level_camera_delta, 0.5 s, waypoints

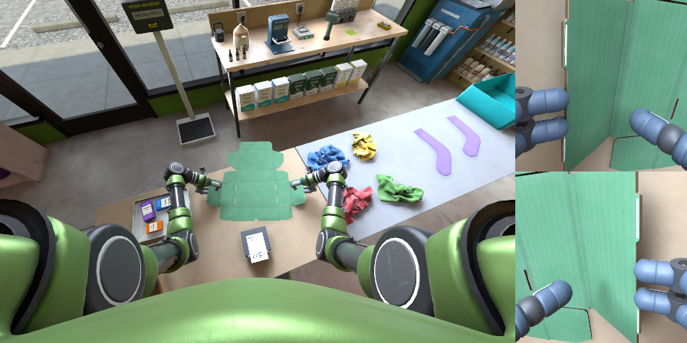R 227 879 387, -25 97 0, 97 25 1, 43, tips 0 -29 130, 12 31 131, -12 31 131. L -244 879 382, 25 97 0, 97 -25 2, 42, tips 0 29 130, 12 -30 130, -12 -30 130. Base. Head 0 60. Camera 1735, 0 87 50, 100 0 0

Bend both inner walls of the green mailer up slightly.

R514518499500500494492t500500500i500492498m500492498 L486518500500500505493t500500500i500507499m500508499
